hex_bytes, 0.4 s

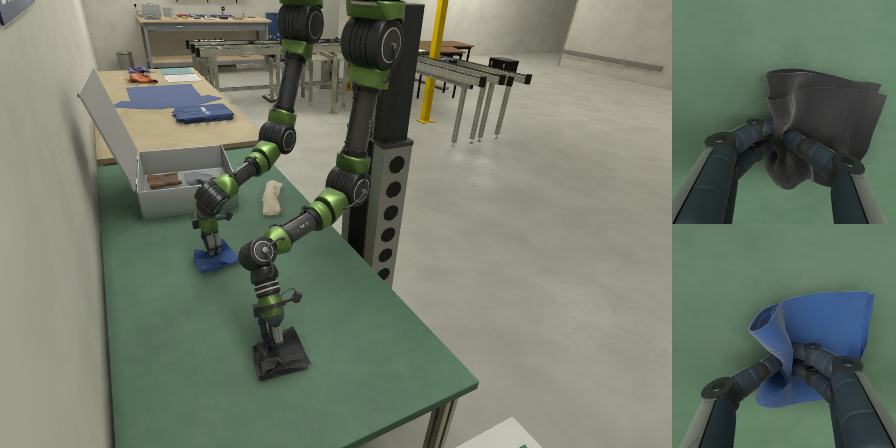R -378 800 1136, 3 100 -5, 62 -6 -78, 2, tips 0 -9 142, 12 10 145, -12 10 145. L -125 801 752, 2 100 -3, 48 -4 -88, 0, tips 0 6 141, 12 -11 145, -12 -10 145. Base. Camera 817, 2 51 86, 100 -4 0

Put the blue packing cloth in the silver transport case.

80280E7C28187FD803FFF8008008008007F37F88007F37F77FD80E7BF800800800FFF8007E87F88008008008008187F8800800800
